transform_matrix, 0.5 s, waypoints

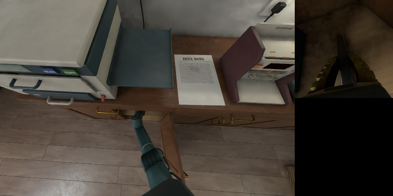R 506 -113 349, 58 -44 -68, -61 -79 0, 24. Base. Camera 250 -26 1189, 32 -17 -93, -47 -88 0
matrix: 0.541 -0.607 0.581 0.506 -0.414 -0.794 -0.445 -0.113 0.732 0.000 -0.682 0.349; gripper: 0.024
base: 0.000 0.000 0.000

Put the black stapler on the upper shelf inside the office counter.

matrix: 0.544 -0.606 0.581 0.505 -0.414 -0.796 -0.442 -0.112 0.730 0.000 -0.683 0.347; gripper: 0.053
